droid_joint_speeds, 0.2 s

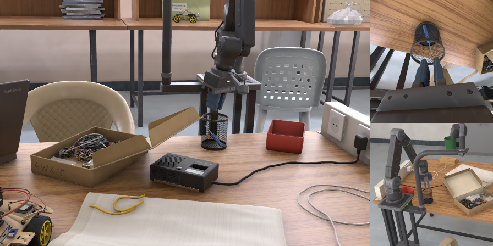R joints 10 20 137 -17 33 152, 257 -124 887, -17 -13 -98, 54 -84 2, 13. Camera 1523 -513 1249, -93 22 -31, 22 98 3

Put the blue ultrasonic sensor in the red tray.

[0.42, -0.27, -0.25, 0.16, 0.27, 0.10, 0.45]
